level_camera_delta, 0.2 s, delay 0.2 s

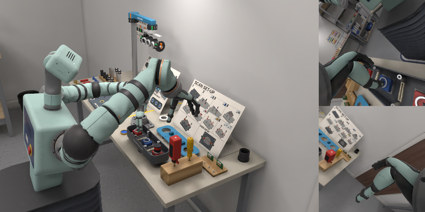R 80 482 870, 0 100 1, 87 0 50, 81, tips 13 -10 103, 18 89 104, 3 90 105. L -88 800 1328, 6 100 -2, 5 2 100, 52, tips 12 -7 104, 18 -71 105, 3 -72 105. Base. Camera 1746, 1 46 89, 100 -1 0

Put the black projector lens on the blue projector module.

R500500500500500500500t500500500i500500500m500500500 L434506579500459503501t500500500i500500500m500500500 B500500500
